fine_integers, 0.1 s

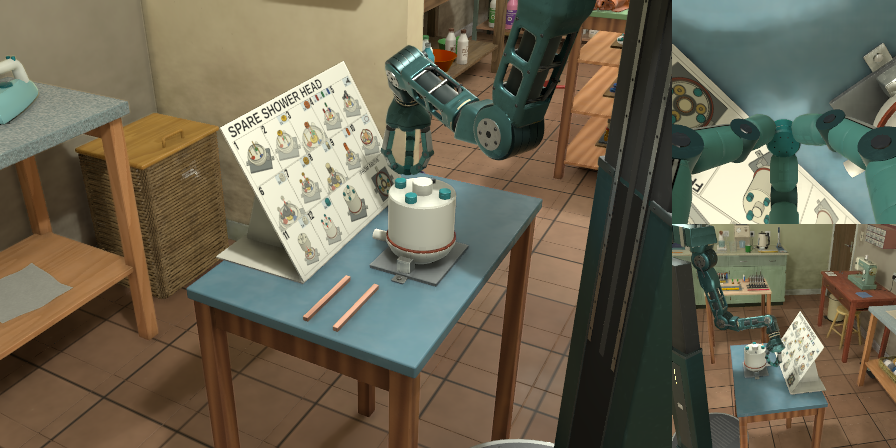R 205 -384 124, -1 0 -100, 33 94 0, 15, tips 0 -15 151, 13 7 152, -15 9 151. Base. Camera 574 985 766, -13 -87 -48, -99 17 -2
20479,-38394,12448,-5307,-30888,39,1495,0,-1521,15128,1276,736,15159,-1506,870,15114,0,0,0

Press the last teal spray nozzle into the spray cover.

20104,-38374,12524,-5317,-30943,23,1325,-100,786,13733,-1730,-767,12959,1478,-921,12738,-162,0,-1
